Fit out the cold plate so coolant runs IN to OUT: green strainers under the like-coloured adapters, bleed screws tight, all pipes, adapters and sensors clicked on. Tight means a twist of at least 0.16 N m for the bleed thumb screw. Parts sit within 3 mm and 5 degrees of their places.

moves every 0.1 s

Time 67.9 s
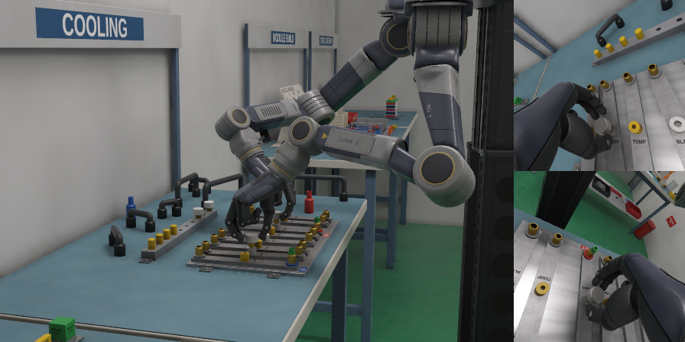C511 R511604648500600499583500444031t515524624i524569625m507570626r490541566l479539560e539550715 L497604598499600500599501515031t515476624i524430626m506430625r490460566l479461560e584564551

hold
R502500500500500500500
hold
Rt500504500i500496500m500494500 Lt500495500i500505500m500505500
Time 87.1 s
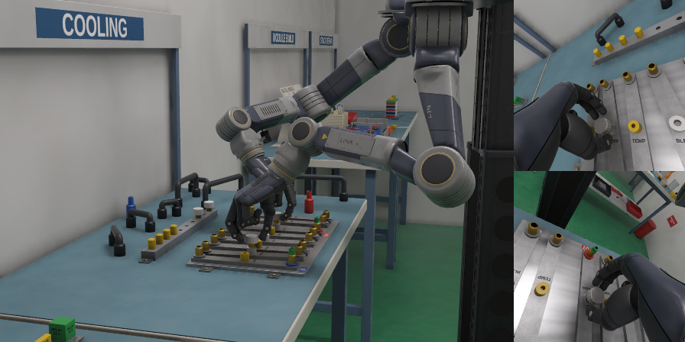C511 R511605648500600500583500444031t515524624i523569625m506570625r490541566l478539560e536546717 L498604598499600500599501514031t515476624i524430625m506430625r490460566l478461560e584564551

Re498496500
hold
hold
hold
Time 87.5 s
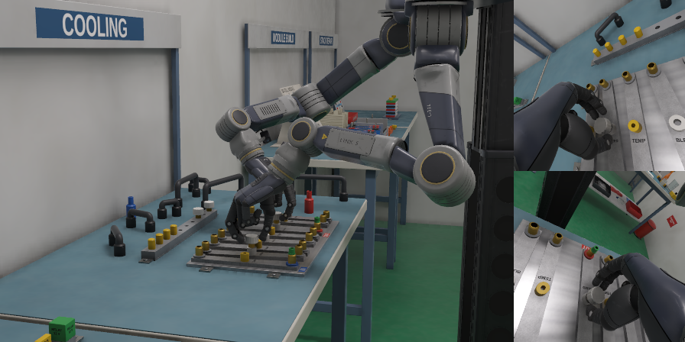C511 R511605648500600500583500444031t515524624i523569625m506570625r490541566l478539560e536545717 L497604598500600500599500514031t515476624i524430625m506430625r490460566l478461560e584564551

Rt500504500i500496500m500495500 Lt500496500i500505500m500504500
hold
Rt500504500i500495500m500495500 Li500505500m500504500
Rt500504500i500495500m500495500 Lt500497500i500505500m500504500
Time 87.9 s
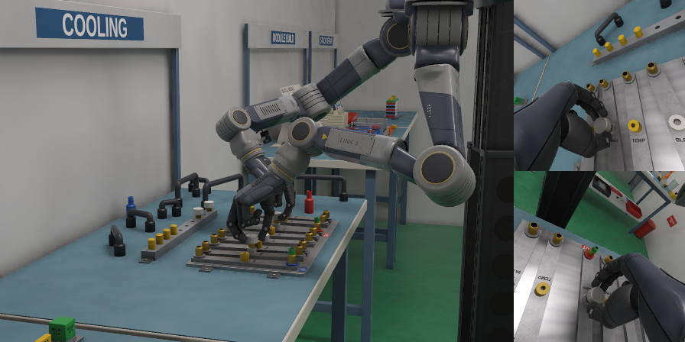C511 R511605648500600500583500444023t515527624i524565626m506565626r490541566l478539560e536545717 L498604598500600500599500514022t515472624i524436626m506434625r490460566l478461560e584564551

Rt500501500i501500500m500499500 Lt500497500i500505500m500505500
Rt501510497i499495498m500495497r500500499l501500499 Lt500501500i499501500m500501500
Rt502522492i498489496m499490495r500500497l501500497 Lt501489497i498506498m500505498r500499499l501500499
Rt503531488i498484495m499485493 Lt502476492i498511496m499510495r500500497l501500497
Rt503529489i498485495r500500497l501500497 Lt503469488i498515494m499514493
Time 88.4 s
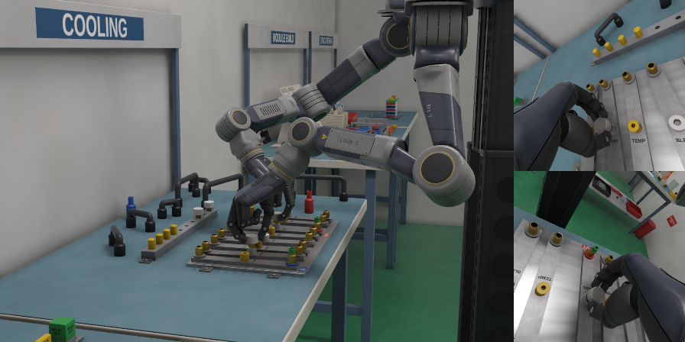C511 R511605648500600500583500444019t515530623i524564625m506564625r491541563l479539558e536545717 L497604598500600500599500514019t515471624i524438625m506435625r490460565l479461559e584564551

Ri498484495m500484494r499500497l501500497 Lr500500497l501500497
R501499500500511500500t504529488 L501499500500511500500t503470488i497516494m500516493r500500497l501499497
R501500501500530500500i497485495r500500497l500500498 L501500500500531500500r500500497
R502500501500541500500l500500498 L502500500500543500500i497515495r500500497l500500498
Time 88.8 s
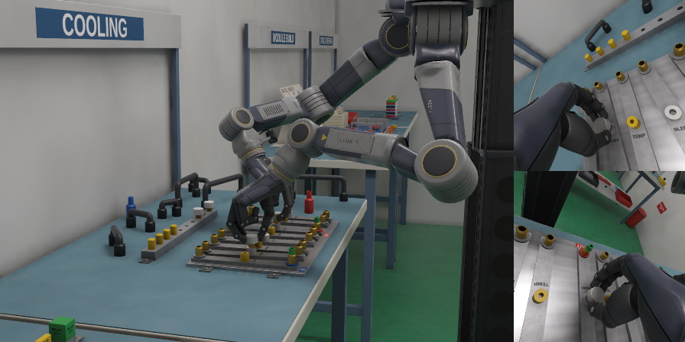C511 R511605648500600500575500434018t515530624i525563625m507564625r490540560l479539555e540549721 L498604598500600500600500501017t516470624i524439625m506436625r490460561l479461555e583559544

R502500501500543500500r500501497l500500498e536521524 L502500500500545500500r500500497l500500498
R502500500500540500500 L501500501500542500500
R502500500500535500500m498485493l500501499 L501500500500537500500
R502500500500531500500 L501500500500533500500r500499499l500499499
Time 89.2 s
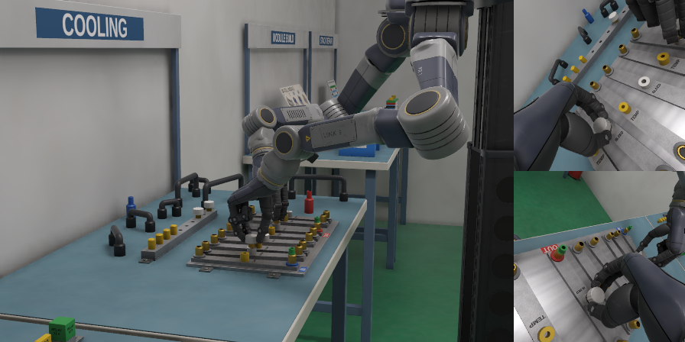C511 R511605648500600500517500401018t515530624i524563625m507563625r490541557l479539553e556558729 L498604598500600499576500436017t516470624i523439625m506436625r491460558l479460553e570535527

R502500500500530500500r500501499l500501499 L500500500500531500500
R502500500500530500500 L500500500500531500500e481488502
R502500499501531500500 L500499500500532500500m499514494r499499499l500499499
R502501499501532500500r499501499l500501499e531516488 L500499500501534500500
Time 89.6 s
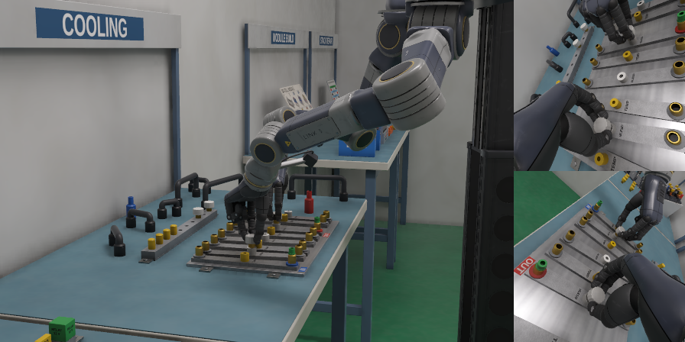C511 R511605648500600500477500403018t515530624i524563625m505563625r490542557l478540552e570565728 L498604598500600499544499410017t517470624i523439625m506436625r491459557l479459552e561527526

R502501499500538500500 L500500500501540500500
R502501499500542500500 L499500501500544500500t500470487r500499499e469505519
R502501500500535500500 L499499501500536500500
R502500500501524500500 L499499500500525500500
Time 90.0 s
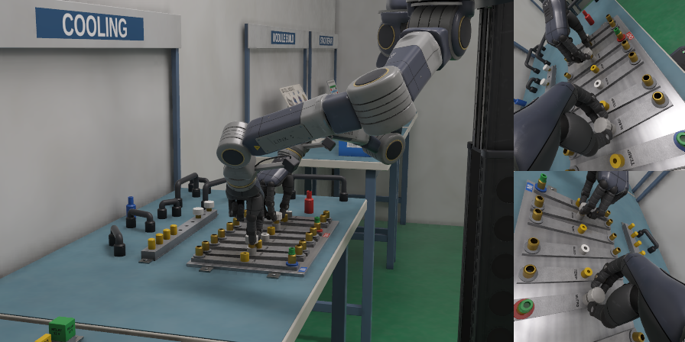C511 R512605648500600499424499435018t515530624i524563625m505563625r489543556l478541551e588573715 L498604598500600500482500402017t517470624i523439625m505437625r490458556l478459551e550529533

R503500500501519500500 L499499500500520500500
R503500500500519500500 L499499500500519500500t498471488r500499499e482496512
R503500500500519500500 L499499500500519501500
R503500501501519500500 L499499500499520501500
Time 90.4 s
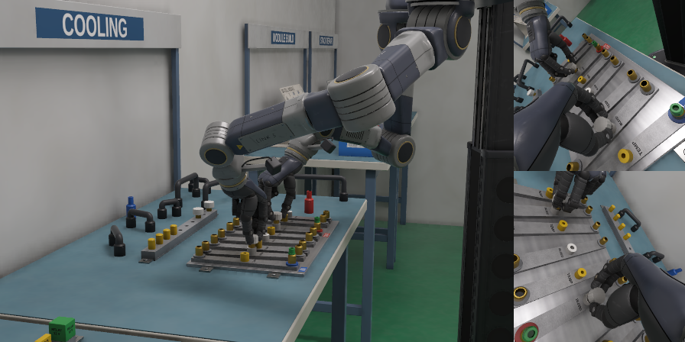C511 R512605648499600499409499460018t512530623i524563625m506564625r489543556l478541551e592574710 L498605597500600501454500411017t519469624i523438626m505437625r490457556l478459551e543528538

R502500501501519499500t509529488m500484493l500501500 L499499500499520500500
R502500501500519499500 L499499500499519500500t494472488i498517493m501514494
R502500501500519500500 L499499500499519500500e482494515
R502500500500519500500 L499499501499520501500
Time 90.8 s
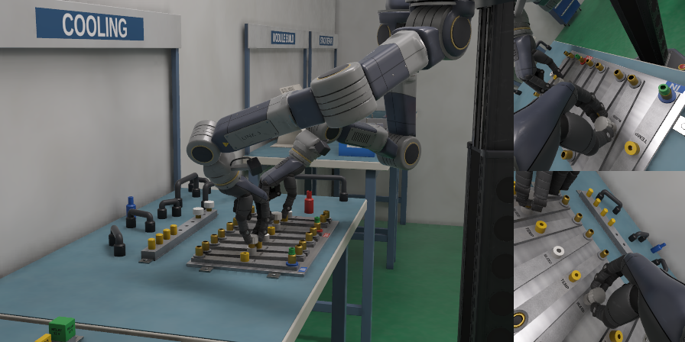C511 R512605647499600499401499487017t510531623i524562625m507565625r489543556l478542551e595575702 L497605597500600500431500428016t521468624i524437626m505437625r490457556l478459551e536527543

R502500500500519499500t513529488m499483492 L499499501499520501500t491472488
R502500501501519499500 L499499500499520500500
R502500501501520500500 L499499500499520500500t488472488m500513494
R502500501500519500500t516529488m498482492e508495471 L499499500499519500500e487494515
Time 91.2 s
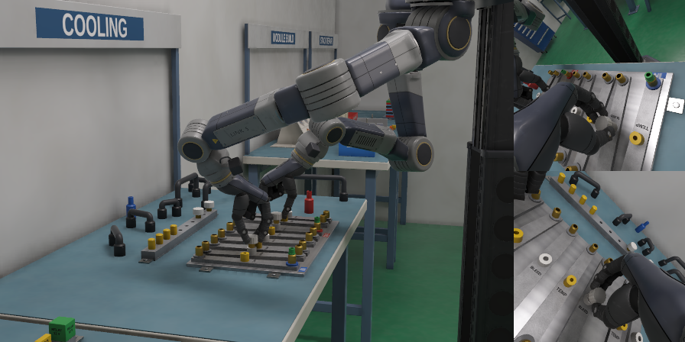C511 R512605647499600500401499515017t508531623i524561625m507565625r489543556l478542551e600575688 L497605598500600501413500450016t523468624i524436626m505437625r490457556l478459551e531526550

R502500501500512499500 L500499500499512500500t485473488i497519493
hold
Rt518529488i497486495 L501499499499502501500t483474488i498521493
hold
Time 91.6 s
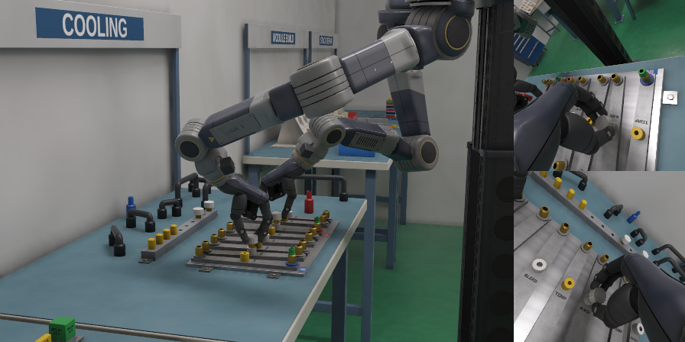C511 R512605647500600500403500525016t509532623i524561625m506565625r489543556l478542551e601574684 L497605598500600501409500459016t523467624i524435626m505438625r490457556l478459551e529524552

hold
Rt519529487i496486494
Li495518494e501508503
Le505516503
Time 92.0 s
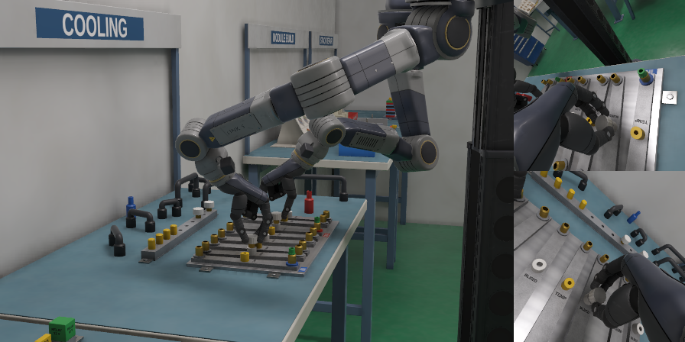C511 R512605647500600500403500525016t509532623i524561625m505565625r489543556l478542551e601574684 L497605598500600501409500459015t522467623i527436626m505437625r490457556l478459551e530526551

Rt520529487 L501499500e506520504
Le506520505
R502500501500501500500 Le506519506
hold
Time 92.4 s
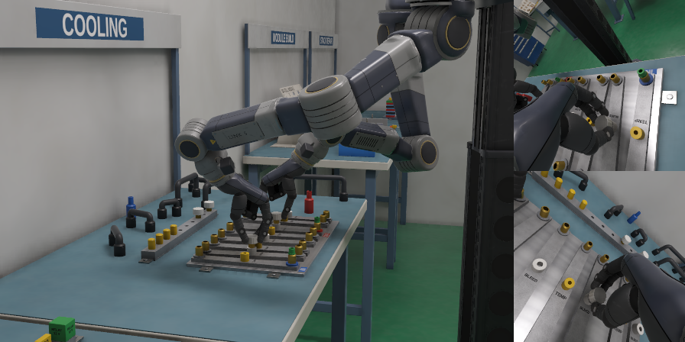C511 R512605647500600500403500525017t510532623i524562625m505565625r489543556l478542551e601574684 L497604598500600501409500459016t521467623i526436626m504437625r490457556l478459551e533534552

hold
Rt515526490i497487495m500484493 Lt493478491i496516494m502512494
R502500501500500500500t508511497i499495498m500493497 L501499500499500500500t494491497i498507498m501505498
Rt500499500i500501500m500501500 L501499500499501500500t500501500i500499500m500499500
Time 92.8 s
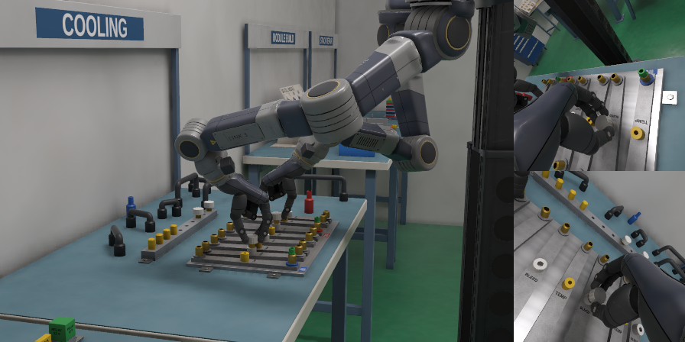C511 R512605647499600500403499524018t510531623i524562625m506566625r489543556l478542551e601574685 L497604598500600501409500458017t522468624i526435626m505437625r490457556l478459551e534535553

R502498501500502499500t500498500i500502500m500502500 L501499500499498500500t499502500i500498500m499498500
R502491502t500497500i500503500m500502500 L501500500499479500500t499503500i500497500m500497500
R503481503t500496500i500503500m500503500 L502500500500458501500t499504500i500497500m500496500
R509471510500499501500t502493501i499506500m500506500r500500503l501498502 L502499500500448501500t497508500i499493499m501492500r500501504l500501502
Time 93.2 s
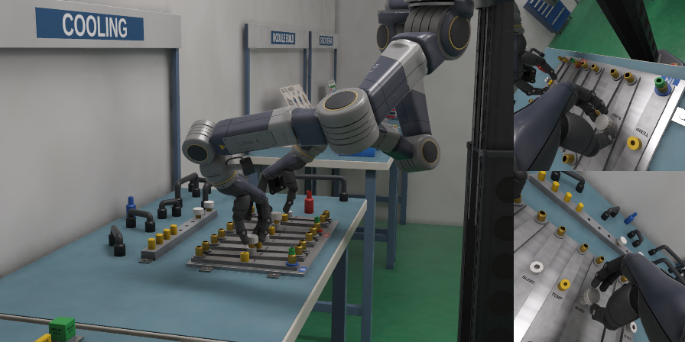C511 R512601648500600500403500526024t510528623i524566625m506569626r489543556l478542551e602574681 L497605598499600500427499432023t522471624i526431626m504434625r490457556l478459551e540539548

R515466518t503494501m500503500r500499504l500499502e497503515 L502499500500446500500t495507500i498496499m501494500r500501503l500502505e547522477
R519471527500499500500t504496501r500498507l500499504e490506537 L501499501501448500500m502497500r500502507l500501504
R522478533l501499503e475504564 L501499502500451500500t497502501i499501500r500501504
R521484534500499500500r500501503l502498504e464496580 L501499502500455500500t498501501l501500502
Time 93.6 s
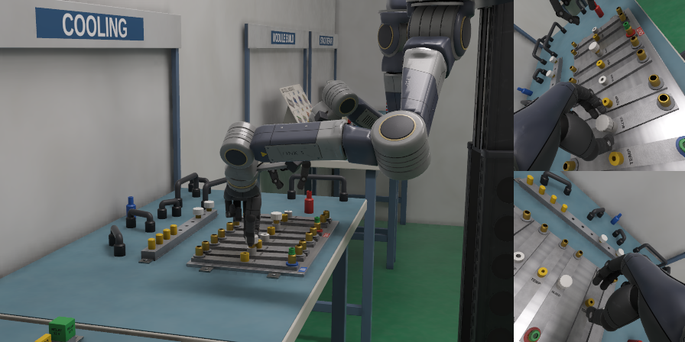C511 R521587659499600500403499524035t514522624i523571625m506572626r490541563l478540555e596575699 L497604597499600499505499400035t517478624i524428625m506428625r490459562l478460556e562548540

R520491532m501500500r500500502l501499503e468487575 L501500501500460500500r500500502
R521495531500499499500t501500500r500500502l500499504 L501499501500464500500t499500500l500500502
R524498533r500499502l500500502 L501491502501477500500r500500502l500500502
R527501536500499499500 L500483504501491500500r500500502
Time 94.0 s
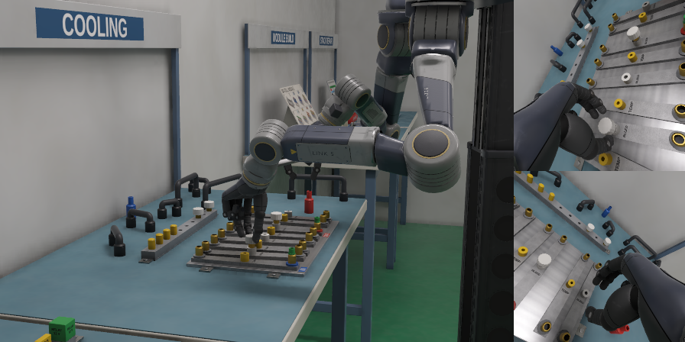C511 R530585674499600500403499522035t515522624i523571625m507572626r490541565l478539559e586567731 L497602598499600500547501412035t515478624i524428625m506428625r490459564l478460558e576554540

R523503531l501500501 L493481517500497500500
R516505522 L486482533499496500500l500501501
R508504512 L482488542500495500500r500500501
L480493545500495500500
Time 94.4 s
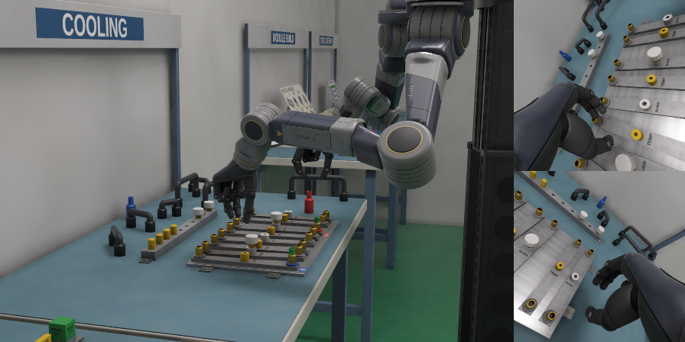C511 R536587682499600499402500522035t515522624i523571625m507572626r490540566l479539560e589555747 L490596612500600500552500415035t515478624i524428625m506428625r490459566l478461559e565553543

L480497545500495500500l501500500
L481499545500495501500e464496522
R502500500 L481500545500495501500e465495524
L480501546501495501500e466495528
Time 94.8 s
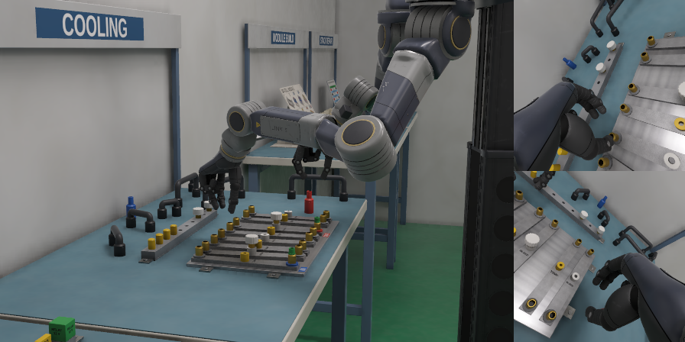C511 R536587681500600500402500522035t515522624i523571625m507572626r490540566l479539560e589555747 L482595630500600499558499418035t515478624i524428625m506428625r490459566l479461559e549552553

L480503546501495501500e468494531
L480504545500495501500
L480505545500495501500
L480505545500495501500
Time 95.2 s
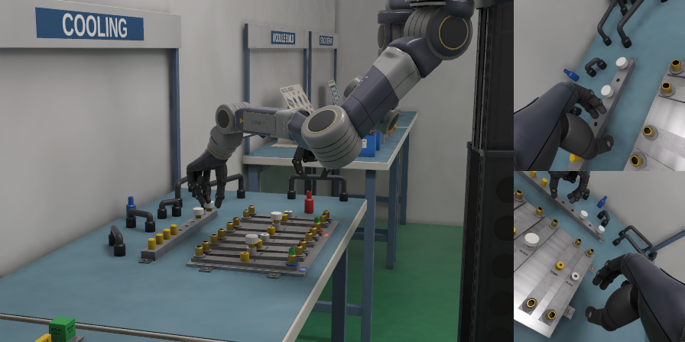C511 R536587682500600500402500522035t515522624i523571625m507572626r490540566l479539560e589555747 L472598653500600500564500423035t515478624i524428625m506428625r490459566l479461559e536549568

L481506544500495501500
L481506541501495501500
L485505532501496501500e485488534
R501499499 L490504521500497500500
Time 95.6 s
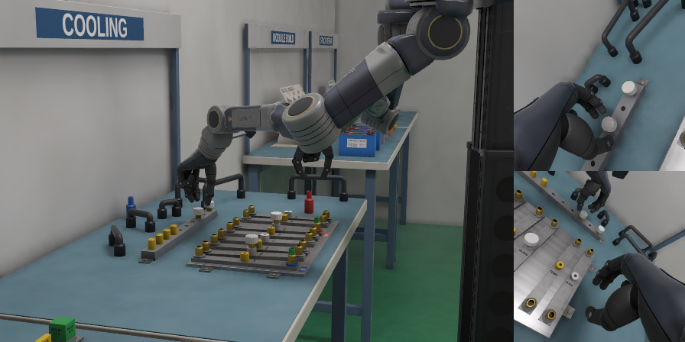C511 R536587682500600499402500522035t515522624i523571625m507572626r490540566l479539560e589555747 L464600670500600500569500428035t515478624i524428625m506428625r490459566l479461559e527544585

L495502510
hold
hold
hold
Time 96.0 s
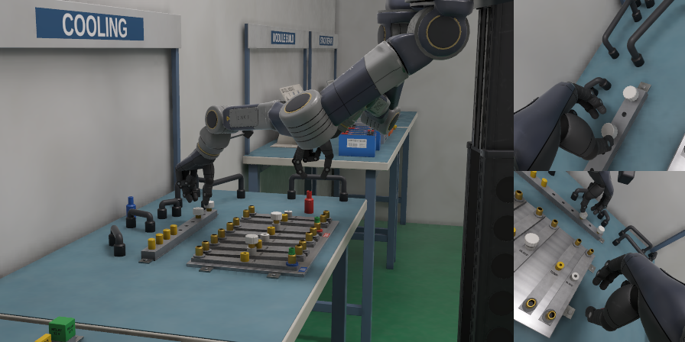C511 R536587682500600499402500522035t515522624i523571625m507572626r490540566l479539560e589555747 L464601671500600500570500428035t515478624i524428625m506428625r490459566l479461559e526543589

hold
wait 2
L501499498
hold
L501500498
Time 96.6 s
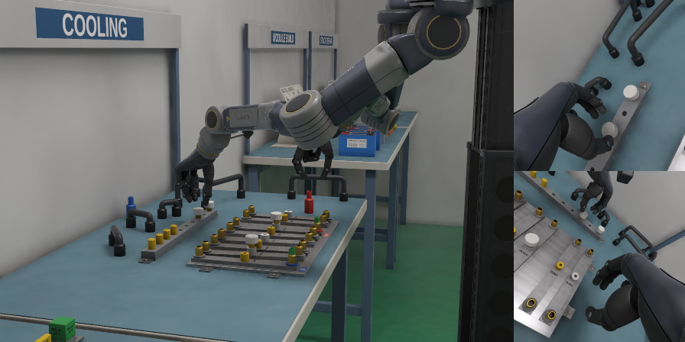C511 R536587682500600499402500522035t515522624i523571625m507572626r490540566l479539560e589555747 L464601671500600500570500428035t515478624i524428625m506428625r490459566l479461559e526543588

hold
hold
L502505498
L503511496501499501500
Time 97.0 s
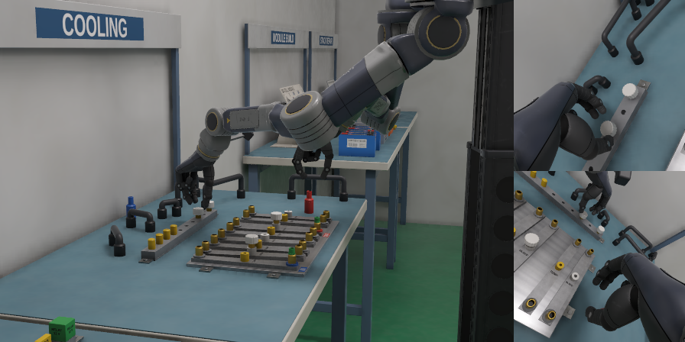C511 R536587682500600499402500522035t515522624i523571625m507572626r490540566l479539560e589555747 L464603671500600500570500428035t515478624i524428625m506428625r490459566l479461559e527543588

L502513496
L501512498500500500500
L501507499
R501499499
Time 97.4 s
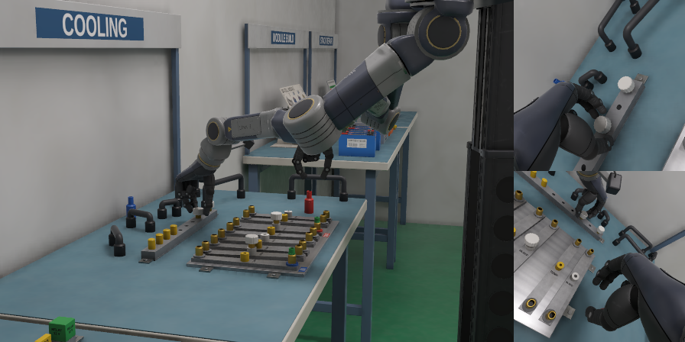C511 R536587682500600499402500522035t515522624i523571625m507572626r490540566l479539560e589555747 L464607670500600500570500429035t515478624i524428625m506428625r490459566l479461559e528545588

L501499500
hold
Lt500496500i500504500m500504500
Lt500495500i500505500m500505500
Lt500495500i500505500m500505500
